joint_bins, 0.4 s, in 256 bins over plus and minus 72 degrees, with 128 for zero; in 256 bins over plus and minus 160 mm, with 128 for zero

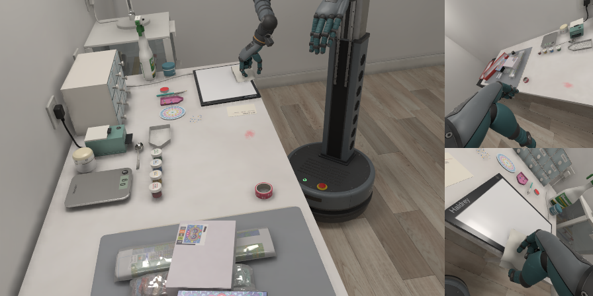R joints -20 44 -25 127 -3 -94 88, 245 -270 767, -19 2 -98, 63 -76 -14, 25, tips 15 18 124, 15 72 125, 7 43 74, -10 40 66, -22 39 60. L joints 86 51 -76 115 60 -84 63, 478 150 1049, 0 0 -100, -100 0 0, 96, tips 15 12 123, 21 -106 124, 4 -106 125, -13 -107 122, -28 -104 102. Torso joints 761. Camera 1471 609 1459, -61 -54 -58, -61 78 -9

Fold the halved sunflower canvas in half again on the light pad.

132 130 129 125 133 129 127 69 128 128 128 128 130 128 128 128 128 128 128 128 128 128 128 128 128 128 128 128 128 128 255 128 128 128 128 128 128 128 128 128 128 128 128 128 128 128 127
